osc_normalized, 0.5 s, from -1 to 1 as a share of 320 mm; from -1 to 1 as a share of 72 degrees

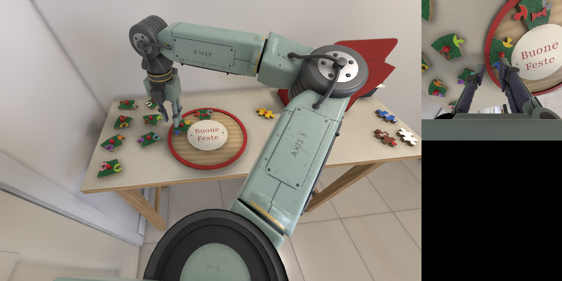R 637 161 71, 0 0 -100, -19 -98 0, 30. Camera 231 4 472, 62 4 -78, 6 -100 0

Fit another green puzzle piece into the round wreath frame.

[-0.124, 0.218, -0.007, 0.000, 0.000, -0.398, 0.49]
